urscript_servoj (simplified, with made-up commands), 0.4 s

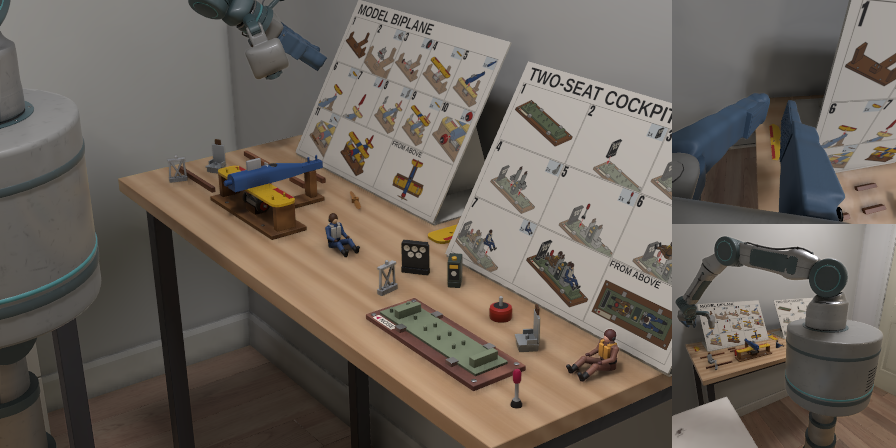R joints -19 72 63 -84 36 -55, 861 129 163, 69 -38 -62, -56 -82 -12, 20. Torso joints 337. Base. Camera -704 -1334 726, 68 62 -39, 66 -75 -4
servoj([-0.3264, 1.2482, 1.1029, -1.4676, 0.6249, -0.9552])
rq_move(199)
set_torso([0.337])
set_base([0.000, 0.000, 0.0000])

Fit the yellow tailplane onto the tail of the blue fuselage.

servoj([-0.3034, 1.4144, 1.0711, -1.8734, 0.5550, -0.7868])
set_base([0.000, 0.000, 0.0002])
